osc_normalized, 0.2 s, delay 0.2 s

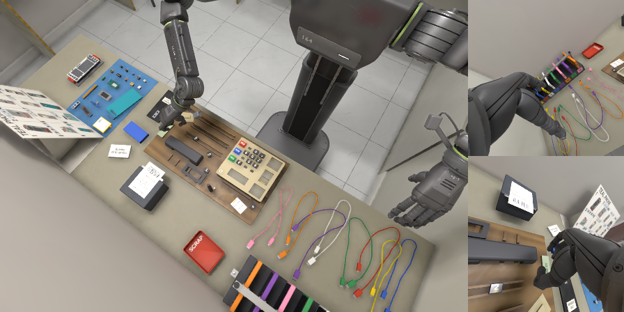R 506 -337 925, 2 -1 -100, 85 -53 2, 21, tips 13 16 91, 14 63 92, 5 36 62, -8 34 55, -18 32 50. L 423 331 1208, 0 0 -100, -100 0 0, 81, tips 13 10 103, 18 -89 104, 3 -90 105, -11 -90 102, -24 -88 86. Base. Camera 711 111 1738, -28 -23 -93, -58 81 -3

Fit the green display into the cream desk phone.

[0.006, -0.142, -0.069, -0.004, -0.003, -0.467, 0.47, 0.000, 0.000, 0.000, 0.000, 0.000, 0.000, 0.000, 0.000, 0.000, 0.000, 0.000, 0.000, 0.000, 0.000, 0.000, 0.000, 0.000, 0.000, 0.000, 0.000, 0.000, -1.00, 0.000, 0.000, 0.000, 0.000, 0.000, 0.000, 0.000, 0.000, 0.000, 0.000, 0.000, 0.000, 0.000, 0.000, 0.000, 0.000, 0.000, 0.000]
